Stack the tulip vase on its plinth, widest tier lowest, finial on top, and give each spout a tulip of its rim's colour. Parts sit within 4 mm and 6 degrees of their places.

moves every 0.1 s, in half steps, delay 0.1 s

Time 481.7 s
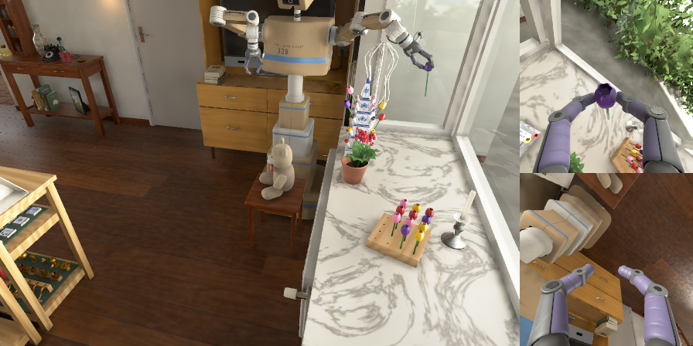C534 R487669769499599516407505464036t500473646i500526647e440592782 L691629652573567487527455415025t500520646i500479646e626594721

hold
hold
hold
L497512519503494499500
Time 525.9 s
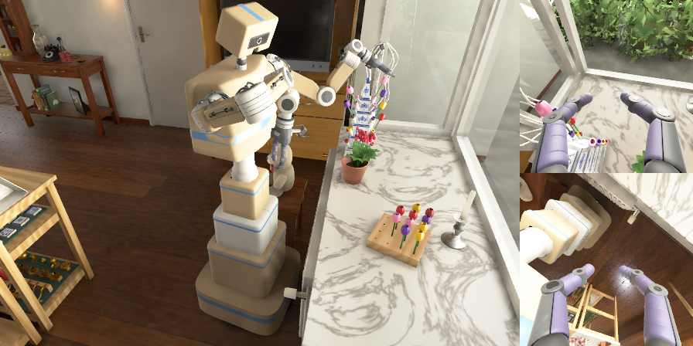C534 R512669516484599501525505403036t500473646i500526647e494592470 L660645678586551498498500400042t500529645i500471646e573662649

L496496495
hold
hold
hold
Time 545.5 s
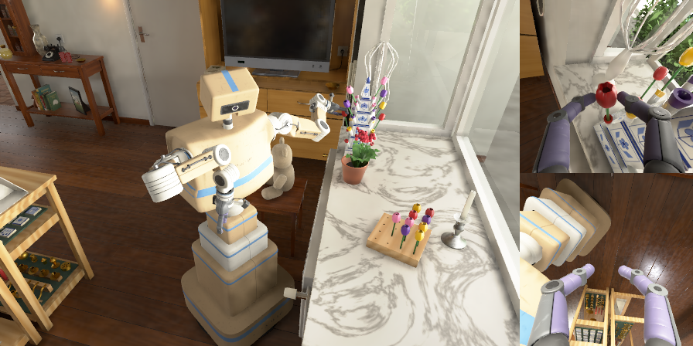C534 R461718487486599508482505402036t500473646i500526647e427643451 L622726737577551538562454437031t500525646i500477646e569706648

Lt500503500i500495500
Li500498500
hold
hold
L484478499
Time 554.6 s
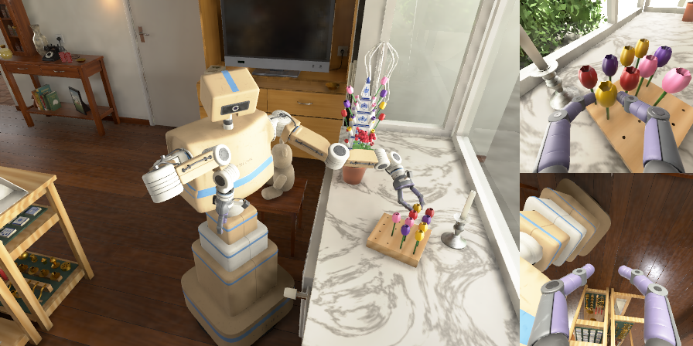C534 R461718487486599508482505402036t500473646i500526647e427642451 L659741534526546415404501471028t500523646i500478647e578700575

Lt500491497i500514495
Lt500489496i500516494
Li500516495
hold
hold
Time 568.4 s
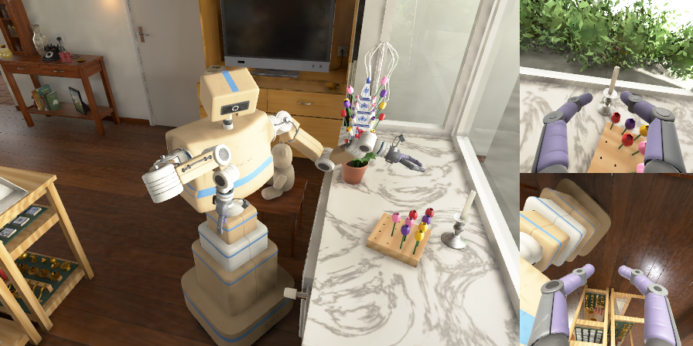C534 R461718487486599507482505402036t500473646i500526647e427642451 L657698541589535471476481405041t500529646i500471647e575720602

L461546407510494507500e529448464
L452548409511490505500e521448442
L445548413511484505500e511448421
L438550419511480505500
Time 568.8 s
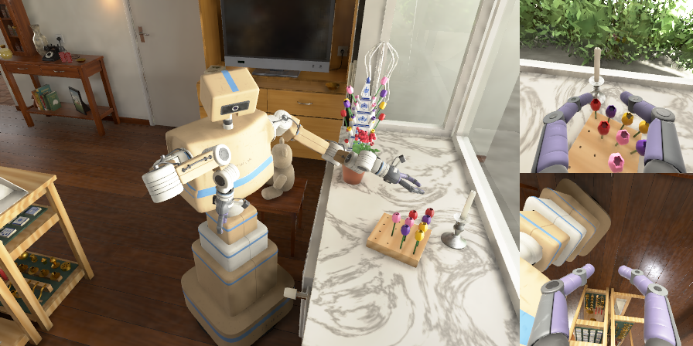C534 R461718487486599507482505402036t500473646i500526647e427642451 L649709521589540478482487403041t500529646i500471647e581709595

L436548427511478505500
L436548434511476505500
L444544447509476504500e440492391
L456540461507480504500e436500408
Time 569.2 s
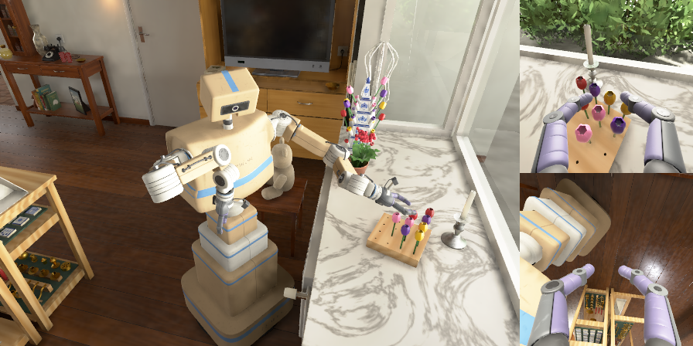C534 R461718487486599507482505402036t500473646i500526647e427642451 L637720506590544496499494400041t500529646i500471647e577701574

L471534479505488503500e446506436
L486526493503494502500
L496516499
L497506501500498500500
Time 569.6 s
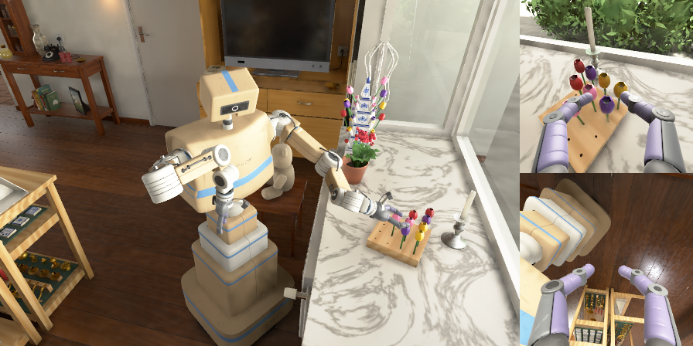C534 R461718487486599508482505402036t500473646i500526647e427642451 L631728500589545507509498400041t500529646i500471647e567702561

hold
hold
hold
L499498504
hold
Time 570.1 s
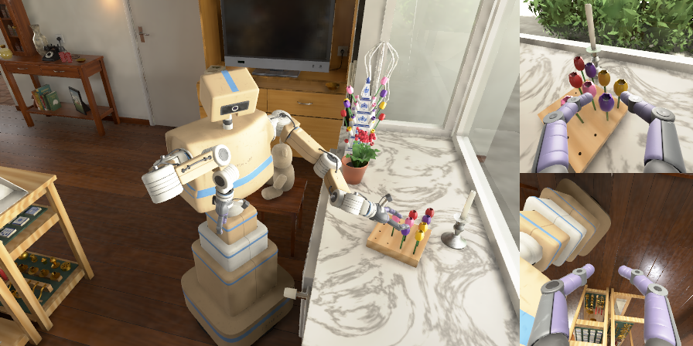C534 R461718487486599508482505402036t500473646i500526647e427642451 L631729500589545508510498401041t500529646i500471647e566702560

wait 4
L499496504
hold
hold
hold
L507516504502502501500
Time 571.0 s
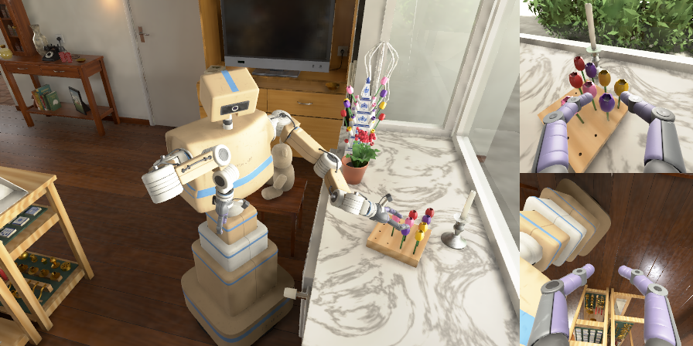C534 R461718487486599508482505402036t500473646i500526647e427642451 L631729500589545508510498401041t500529646i500471647e566702560

L514536504502502504500
L516542505
L511538505
L511532505e477512485
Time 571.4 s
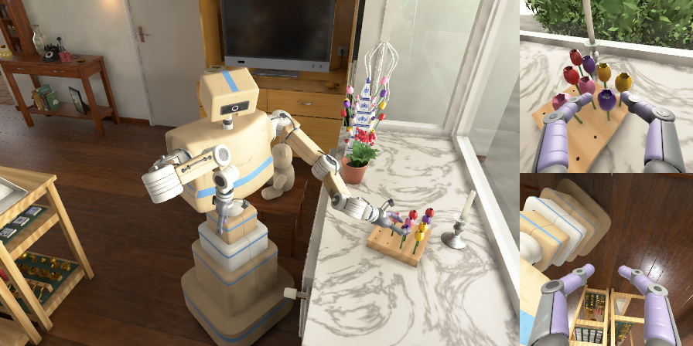C534 R461718487486599508482505402036t500473646i500526647e427642451 L634736500588547508509500400041t500529646i500471647e564705559

L507526504e477510485
L504514505
hold
hold
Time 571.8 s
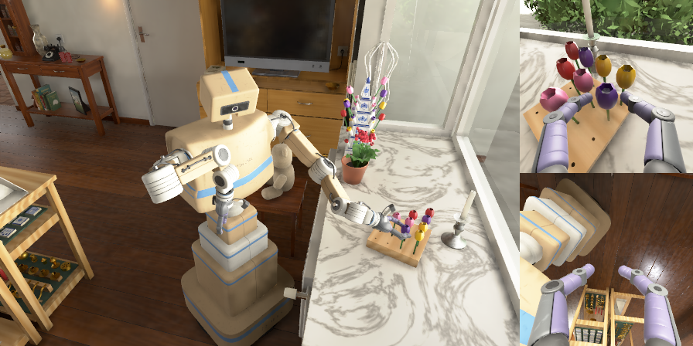C534 R461718487486599508482505402036t500473646i500526647e427642451 L636741500588547508509500400041t500529646i500471647e561707557

L498496503
hold
Lt500496501i500505500
hold
Lt500496500i500505500
Lt500494500i500505500
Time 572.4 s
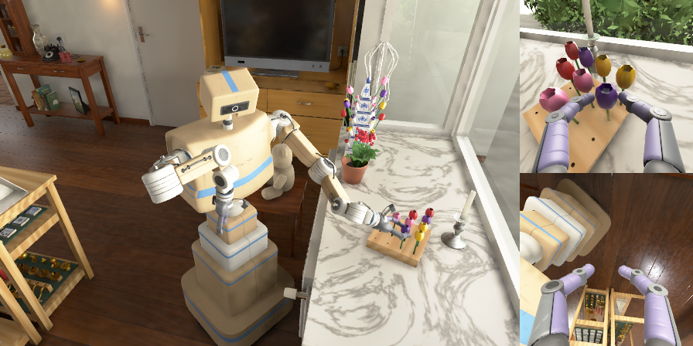C534 R461718487486599508482505402036t500473646i500526647e427642451 L636741500588547508509500400034t500526646i500475647e561707557

Lt500494500i500505500
Lt500495500i500505500
Lt500498499i500505499
Lt500494497i500511496
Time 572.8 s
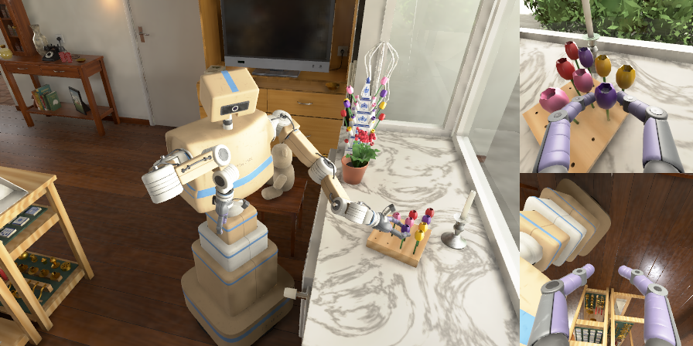C534 R461718487486599508482505402036t500473646i500526647e427642451 L636741500588547508509500400028t500522647i500477647e561707557

Lt500490496i500517494
Lt500489496i500517494
Li500517494
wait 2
L498474503
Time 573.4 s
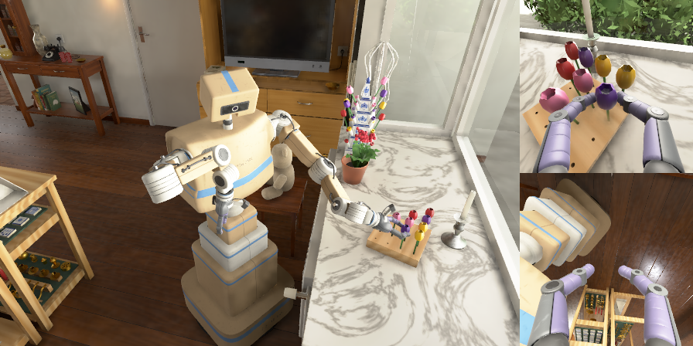C534 R461718487486599508482505402036t500473646i500526647e427642451 L636741500588547508509500400026t500521646i500479646e561707557

L498450503
L498436503
L493434503502502501500
L485422505502508504500
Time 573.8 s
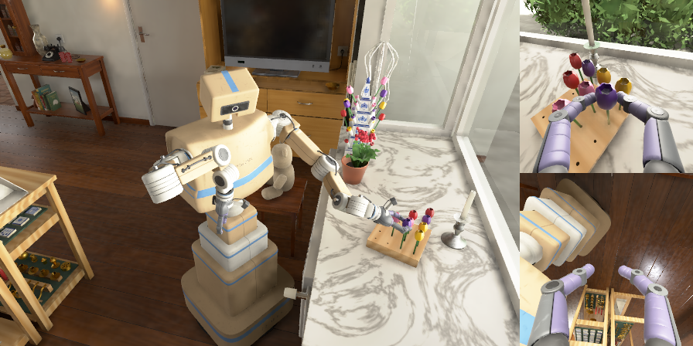C534 R461718487486599508482505402036t500473646i500526647e427642451 L635732500588547508509500400026t500521646i500479646e563704558

L475410505501514506500
L473400508503518507500
L473392516504520505500
L481388526505524503500
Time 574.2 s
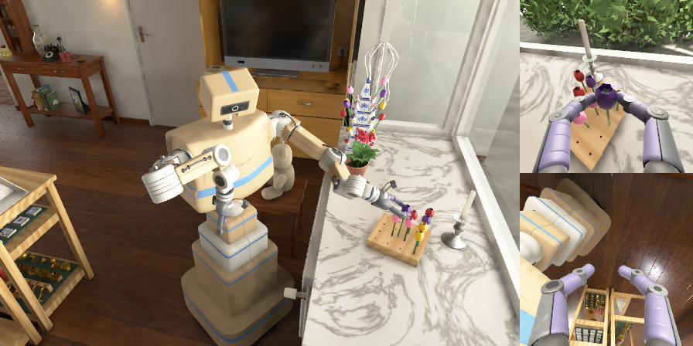C534 R461718487486599508482505402036t500473646i500526647e427642451 L631714501586551499498502400026t500521646i500479646e572698564

L491386535504526501500
L506392549504524498500
L518404560503524495500
L532416571503522492500
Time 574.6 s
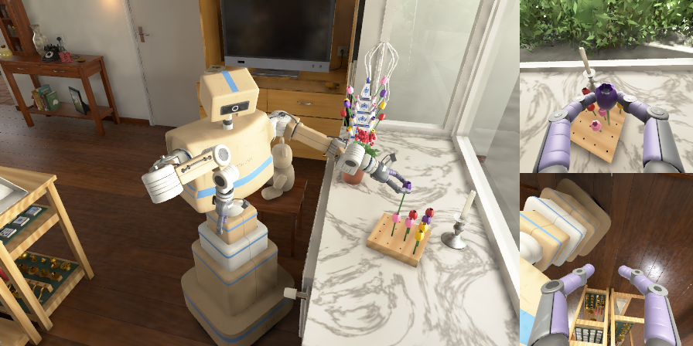C534 R461718487486599508482505402036t500473646i500526647e427642451 L630691509585551484479505402026t500521646i500479646e580692574

L540428577500518488500
L547434586500516486500
L547442588498512484500
L548448594498510484500
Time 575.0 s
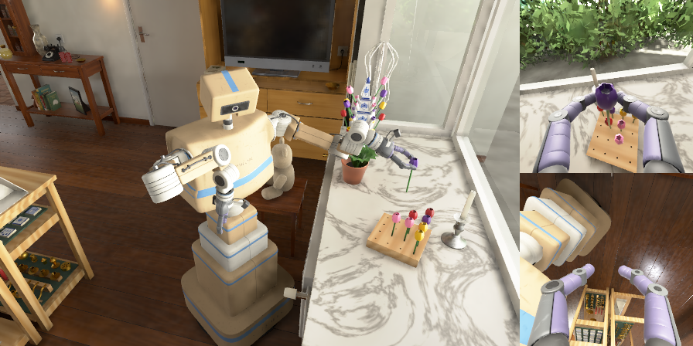C534 R461718487486599508482505402036t500473646i500526647e427642451 L639677525586544473466507406026t500521646i500479646e584695586

L544452596497506486500
L541454601497502486500
L537458601497500486500
L533460603497498486500e488526500
